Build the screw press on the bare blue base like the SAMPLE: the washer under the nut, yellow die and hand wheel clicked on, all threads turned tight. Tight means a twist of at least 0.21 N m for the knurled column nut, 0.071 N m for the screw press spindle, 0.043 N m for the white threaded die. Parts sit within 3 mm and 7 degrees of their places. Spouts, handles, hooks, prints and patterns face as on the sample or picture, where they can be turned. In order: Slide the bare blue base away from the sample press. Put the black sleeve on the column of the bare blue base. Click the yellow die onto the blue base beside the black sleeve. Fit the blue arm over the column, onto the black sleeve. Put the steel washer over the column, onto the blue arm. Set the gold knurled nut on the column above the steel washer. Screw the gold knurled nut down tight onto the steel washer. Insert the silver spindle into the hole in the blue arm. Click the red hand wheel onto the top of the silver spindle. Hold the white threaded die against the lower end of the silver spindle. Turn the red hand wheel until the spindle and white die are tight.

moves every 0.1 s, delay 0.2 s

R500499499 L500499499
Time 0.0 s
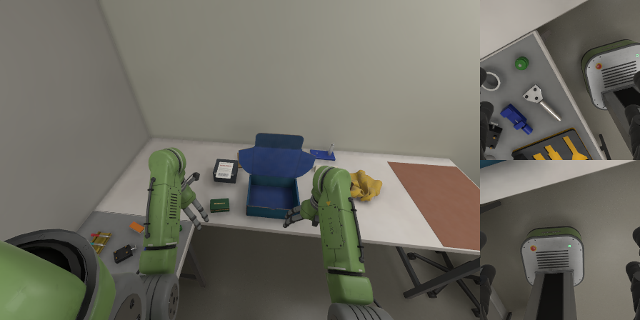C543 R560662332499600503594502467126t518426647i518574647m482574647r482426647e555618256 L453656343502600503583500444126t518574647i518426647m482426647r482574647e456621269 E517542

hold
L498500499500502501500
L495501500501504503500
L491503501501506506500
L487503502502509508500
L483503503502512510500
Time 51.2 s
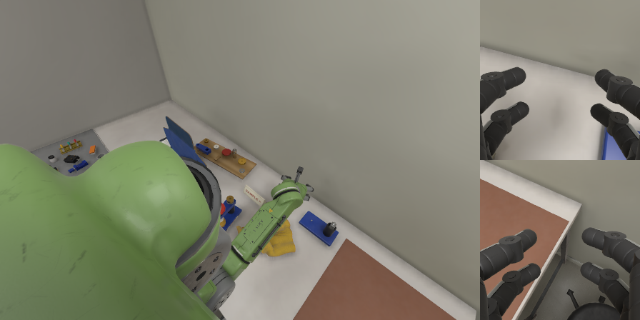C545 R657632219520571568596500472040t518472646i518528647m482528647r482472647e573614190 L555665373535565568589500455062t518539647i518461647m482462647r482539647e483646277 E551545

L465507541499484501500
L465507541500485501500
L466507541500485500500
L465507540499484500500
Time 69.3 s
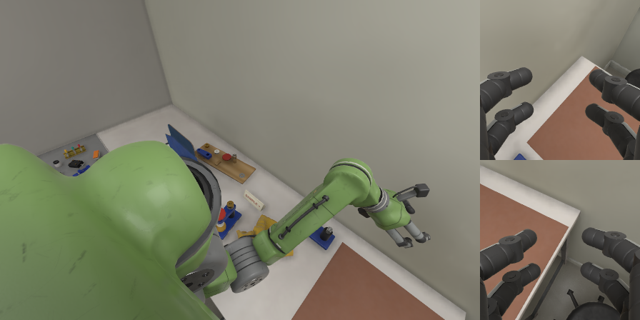C545 R657632219519571568596500472040t518472646i518528647m482528647r482472647e573614191 L606618304581558491489500401051t518533647i518467647m482466646r482534646e502631284 E551545

B499521504
B499527506
B499533507
B499537508
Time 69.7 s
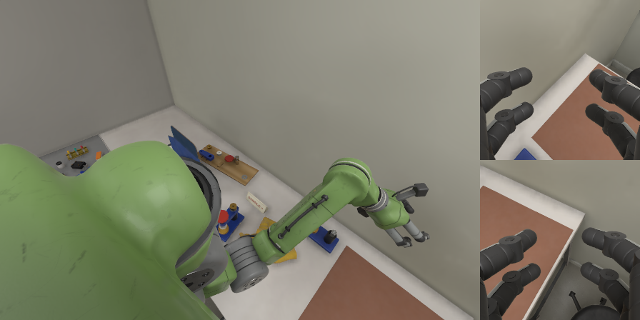C545 R656632220519571568596500472040t518472646i518528647m482528647r482472647e571614193 L606618304581559492489500401051t518533647i518467647m482466646r482534646e500631287 E551545

B499542509
B498547511
B498551511
B498555512
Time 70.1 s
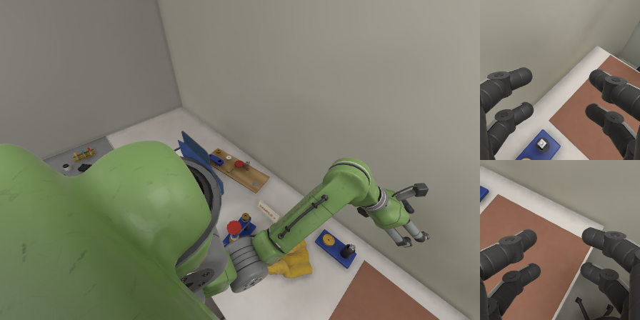C545 R657632219519571568596500472040t518472646i518528647m482528647r482472647e571614193 L606618304581558491489500401051t518533647i518467647m482466646r482534646e500631287 E551545

B498558513
B497562514
L498499501 B497565514
B498568515
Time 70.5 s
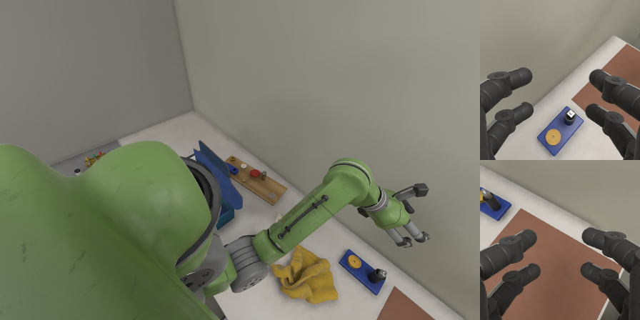C545 R656632219519571568596500472040t518472646i518528647m482528647r482472647e571614194 L606618304581558491489500401051t518533647i518467647m482466646r482534646e499631287 E551545

B498569515
B497570515
B497571516
B497572516
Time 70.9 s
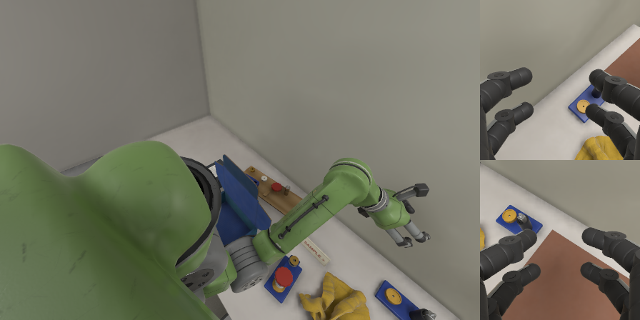C545 R657632219519571568596500472040t518472646i518528647m482528647r482472647e571614194 L606618304581558491489500401051t518533647i518467647m482466646r482534646e499631287 E551545

B497571516
B497570515
B497570515
B497569515
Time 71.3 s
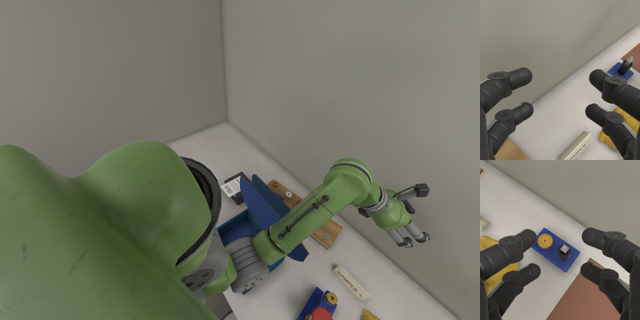C545 R657632219519571568596500472040t518472646i518528647m482528647r482472647e571614193 L606618303581558491489500401051t518533647i518467647m482466646r482534646e500631287 E551545

B497566515
B498563514
B498560513
B498557513
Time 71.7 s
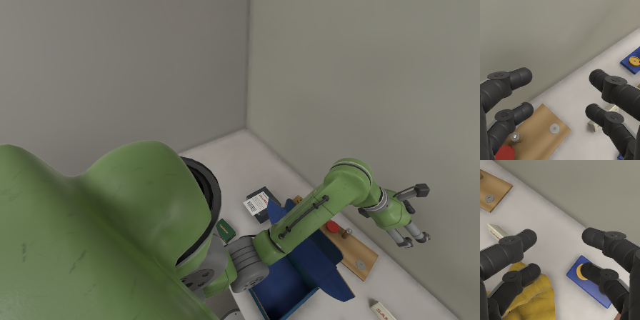C545 R657632219519571567596500472040t518472646i518528647m482528647r482472647e572614193 L607618303581558491489500401051t518533647i518467647m482466646r482534646e500631286 E551545

B498554512
B498549511
B498544509
B498540509
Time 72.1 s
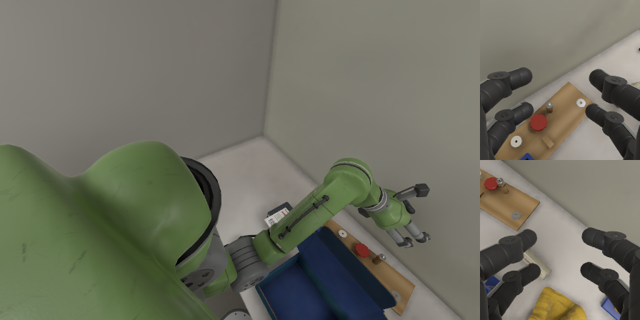C545 R657632219520571567596500472040t518472646i518528647m482528647r482472647e572614192 L607618303581558491489500401051t518533647i518467647m482466646r482534646e501631285 E551545

B499535508
B499529507
B500524505
B500518503
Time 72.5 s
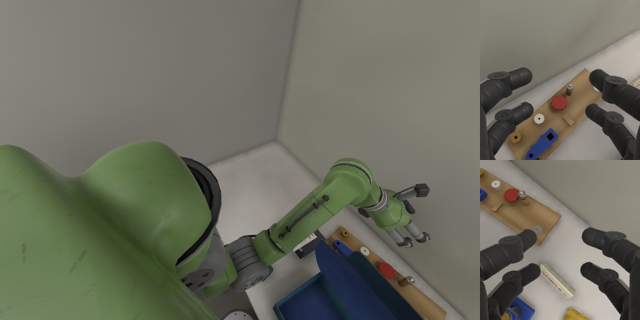C546 R657632219520571567596500472040t518472646i518528647m482528647r482472647e573614191 L607618303581558491489500401051t518533647i518467647m482466646r482534646e502631284 E551545

B500512502
R500500498 B499506502
hold
hold
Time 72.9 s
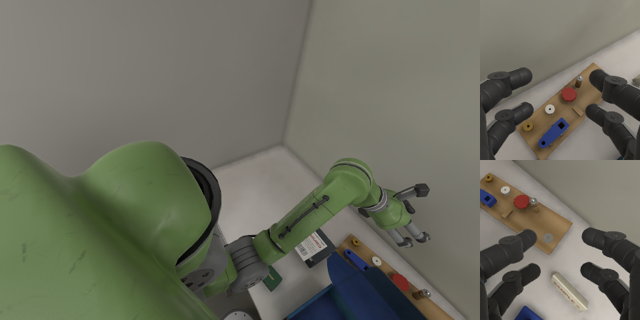C546 R657632219520571567596500472040t518472646i518528647m482528647r482472647e574614189 L607618303581558491489500401051t518533647i518467647m482466646r482534646e503631283 E551545

hold
hold
hold
hold
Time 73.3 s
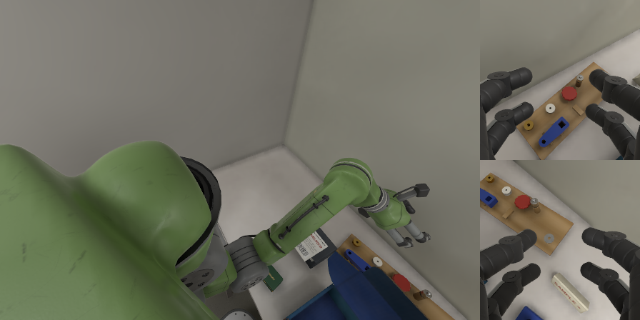C545 R657632219519571568596500472040t518472646i518528647m482528647r482472647e573614191 L606618304581558491489500401051t518533647i518467647m482466646r482534646e502631285 E551545

hold
hold
hold
E498500
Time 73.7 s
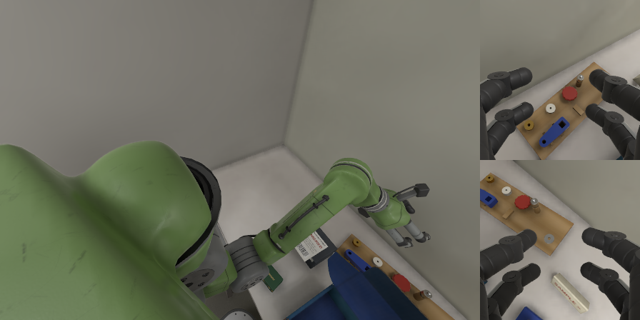C545 R657632219519571568596500472040t518472646i518528647m482528647r482472647e573614190 L607618304581558491489500401051t518533647i518467647m482466646r482534646e503631284 E551545

E485501
E462502
E432504
E401505
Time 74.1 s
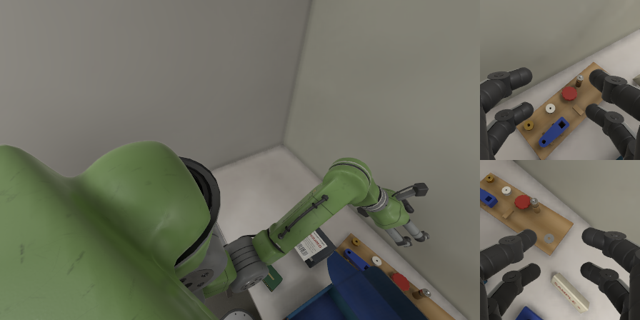C546 R657632224517571568597500475040t518472646i518528647m482528647r482472647e574614193 L604618307581558494492500400051t518533647i518467647m482466646r482534646e501631284 E549545

E375506
E354507
E341507
E335508
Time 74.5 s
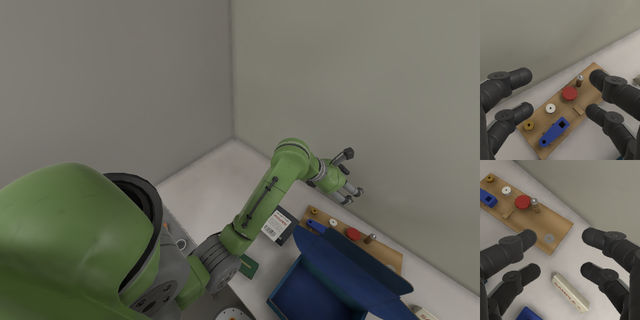C547 R645632288488571569599500517040t518472646i518528647m482528647r482472647e582613226 L562617342576558528534500406051t518533647i518467647m482466646r482534646e477631279 E525547

E337508
E348507
E366506
E391505
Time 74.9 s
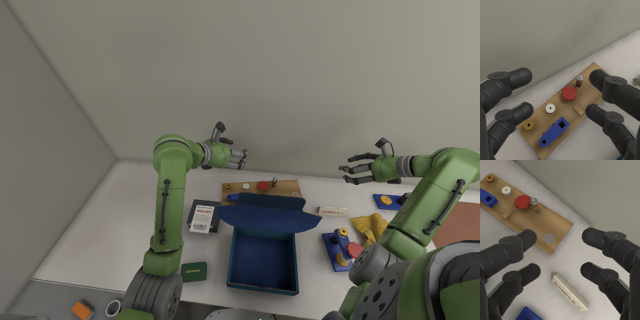C549 R572631366446571545564500577040t518472646i518528647m482528647r482472647e564613278 L474617355541558570586500450051t518533647i518467647m482466646r482534646e450630252 E485548

E420504
E453502
hold
hold
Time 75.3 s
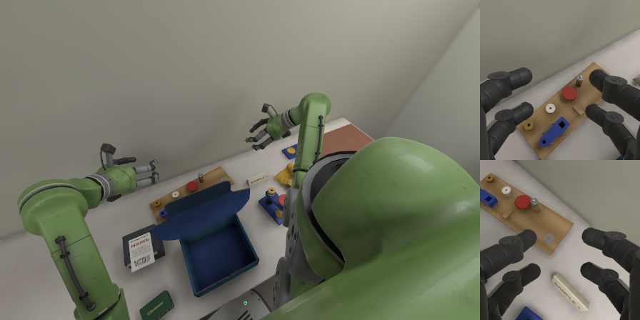C550 R503630383432571517524500597040t518472646i518528647m482528647r482472647e535612301 L420616330505558581600500493051t518533647i518467647m482466646r482534646e444629227 E458550

hold
hold
hold
hold
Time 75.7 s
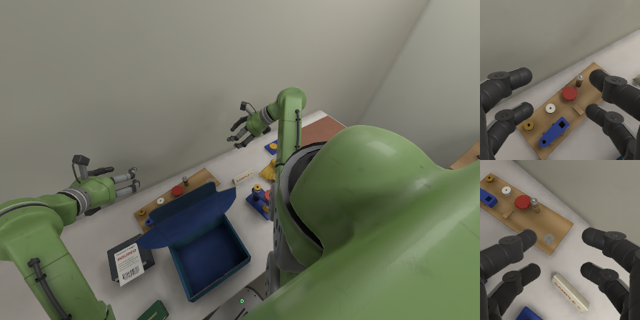C550 R495630383431571513519500598040t518472646i518528647m482528647r482472647e531612303 L416616326501558581600500498051t518533647i518467647m482466646r482534646e444629224 E456550

B500501500
B499509500
B498523500
B497533500
B497534500
B498523501
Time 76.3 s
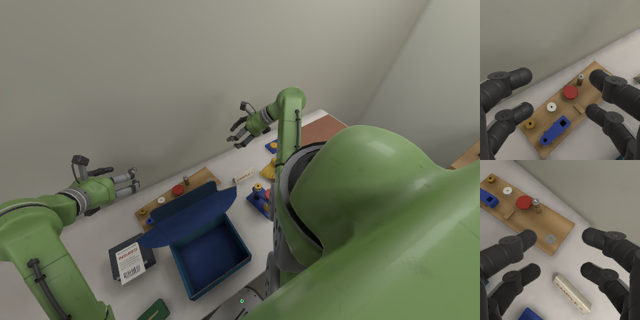C550 R494631382431571513519501598040t518472646i518528647m482528647r482472647e527612298 L415616324501559581600501498051t518533647i518467647m482466646r482534646e440629219 E456550

hold
hold
hold
hold
